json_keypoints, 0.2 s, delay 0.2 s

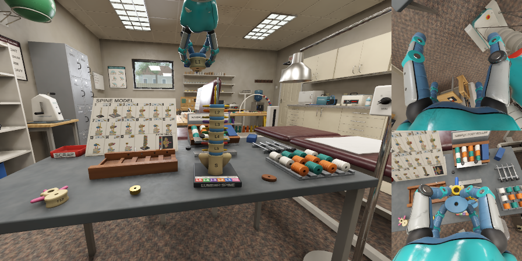R 544 -240 369, 70 -31 -65, -71 -45 -55, 44, tips 0 -22 120, 16 0 119, 0 36 123, -36 0 123. L 361 259 308, 0 0 -100, 0 -100 0, 126, tips 0 73 123, 73 0 123, 0 -73 123, -73 0 123. Base. Head -27 11. Camera 161 -42 247, 88 -44 -19, -45 -89 0
{"right": {"points": [460.6, -202.8, 447.1, 566.9, -225.8, 387.0, 521.2, -254.6, 351.9], "thumb": [0.0, -22.0, 119.8], "index": [16.2, 0.0, 118.6], "middle": [0.0, 35.9, 122.9], "ring": [-36.1, 0.0, 122.9]}, "left": {"points": [361.4, 258.8, 427.5, 361.1, 185.7, 307.6, 361.1, 331.8, 307.5], "thumb": [0.0, 72.7, 123.1], "index": [72.8, 0.0, 123.1], "middle": [0.0, -72.8, 123.1], "ring": [-72.8, 0.0, 123.1]}, "base": [0.0, 0.0, 0.000], "head": [-0.466, 0.193]}

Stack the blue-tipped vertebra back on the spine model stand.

{"right": {"points": [452.3, -259.8, 439.6, 553.3, -286.3, 375.5, 518.1, -308.5, 348.4], "thumb": [0.0, -22.6, 120.1], "index": [16.3, 0.0, 118.7], "middle": [0.0, 20.7, 119.4], "ring": [-21.4, 0.0, 119.3]}, "left": {"points": [361.2, 258.9, 427.5, 361.1, 185.9, 307.5, 361.1, 332.0, 307.5]}, "base": [0.2, 0.0, 0.000], "head": [-0.466, 0.195]}
